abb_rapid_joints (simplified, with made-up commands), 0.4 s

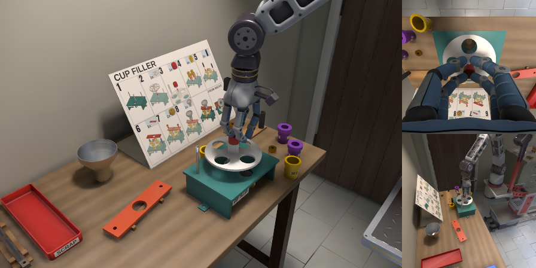R joints -29 19 111 0 50 -62, 726 237 187, 1 0 -100, -3 100 0, 4, tips 19 -10 146, 18 10 147, -18 10 145, -18 -10 145. Torso joints 374. Base. Camera 305 836 657, 57 -62 -55, -74 -68 -1
MoveAbsJ [-29.0,18.5,110.6,-0.5,50.4,-62.3], v10, fine, tool0;
g_MoveTo 3.7;
Set_thumb [18.6,-10.2,146.4];
Set_index [18.4,9.5,146.5];
Set_middle [-18.4,9.7,145.4];
Set_ring [-18.4,-10.3,145.5];
Set_torso [374.1];
Set_base [0.0,0.0,0.0];

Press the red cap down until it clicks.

MoveAbsJ [-28.9,20.4,111.4,-0.3,48.2,-62.5], v20, fine, tool0;
g_MoveTo 3.6;
Set_thumb [18.6,-10.1,146.4];
Set_index [18.4,9.5,146.8];
Set_middle [-18.4,10.6,147.4];
Set_ring [-18.4,-10.2,146.6];
Set_base [0.2,0.0,0.0];
